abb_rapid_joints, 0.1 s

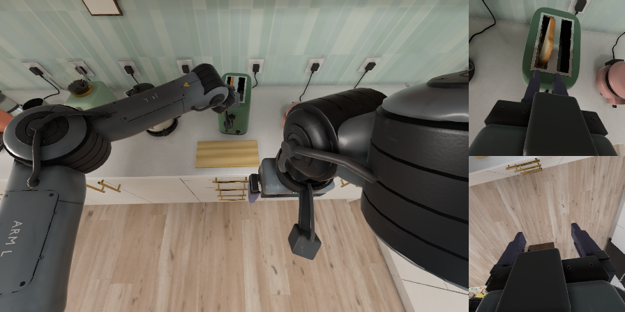R joints 162 25 -120 130 -48 51 -162, 307 -92 362, 0 0 -100, 0 -100 0, 94. L joints 101 10 -105 69 -52 -23 140, 738 9 228, 73 -10 -68, -13 -99 0, 27. Torso joints 562. Camera 225 -1 687, 48 -1 -88, -2 -100 0
T_ROB_R: MoveAbsJ [161.9,24.6,-120.3,130.1,-48.3,51.3,-162.5], vmax, fine, tool0;
T_ROB_R: g_MoveTo 94.0;
T_ROB_L: MoveAbsJ [100.8,9.6,-105.3,69.3,-51.7,-22.9,140.0], vmax, fine, tool0;
T_ROB_L: g_MoveTo 27.3;
Set_torso [562.0];

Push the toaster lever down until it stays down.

T_ROB_R: MoveAbsJ [161.9,24.5,-120.3,130.1,-48.3,51.2,-162.4], vmax, fine, tool0;
T_ROB_L: MoveAbsJ [100.5,11.6,-106.5,78.6,-51.8,-29.5,145.4], vmax, fine, tool0;
